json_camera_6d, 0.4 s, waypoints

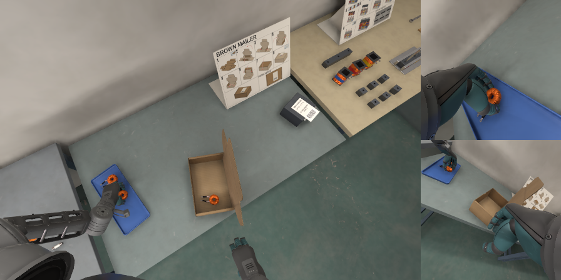R 93 388 687, 1 36 93, -33 -88 34, 37, tips 15 21 124, 21 72 125, 4 73 125, -12 73 122. L -388 240 912, 0 35 94, 26 90 -34, 40, tips 15 -17 125, 21 -72 125, 4 -71 126, -13 -66 122. Base. Head 26 69. Camera 1737, 0 -36 -93
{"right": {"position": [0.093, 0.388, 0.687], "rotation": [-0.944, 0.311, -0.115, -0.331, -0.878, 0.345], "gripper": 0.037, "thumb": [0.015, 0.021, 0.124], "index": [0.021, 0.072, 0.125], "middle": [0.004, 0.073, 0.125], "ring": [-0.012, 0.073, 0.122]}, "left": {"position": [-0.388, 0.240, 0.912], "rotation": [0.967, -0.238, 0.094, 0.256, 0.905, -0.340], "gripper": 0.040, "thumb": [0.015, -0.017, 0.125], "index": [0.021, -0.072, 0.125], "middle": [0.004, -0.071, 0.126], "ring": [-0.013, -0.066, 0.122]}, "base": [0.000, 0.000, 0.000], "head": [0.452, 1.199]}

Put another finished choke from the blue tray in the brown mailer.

{"right": {"position": [0.093, 0.388, 0.687], "rotation": [-0.944, 0.310, -0.114, -0.330, -0.878, 0.346], "gripper": 0.037, "thumb": [0.015, 0.021, 0.124], "index": [0.021, 0.073, 0.125], "middle": [0.004, 0.074, 0.126], "ring": [-0.012, 0.072, 0.122]}, "left": {"position": [-0.388, 0.234, 0.894], "rotation": [0.967, -0.238, 0.094, 0.256, 0.905, -0.340], "gripper": 0.024, "thumb": [0.016, -0.034, 0.121], "index": [0.021, -0.061, 0.123], "middle": [0.004, -0.064, 0.124], "ring": [-0.013, -0.066, 0.122]}, "base": [0.000, 0.000, 0.000], "head": [0.452, 1.199]}
